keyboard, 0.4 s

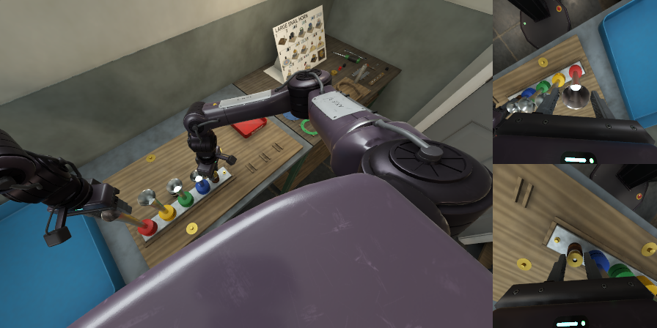R -128 655 332, 0 100 -1, -23 -1 -97, 34. L -352 491 134, 0 100 0, -99 0 -17, 62. Camera 752, 0 87 50, 100 0 0

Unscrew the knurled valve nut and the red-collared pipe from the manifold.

R> s1 q43 x34 L> a1 q37 x40
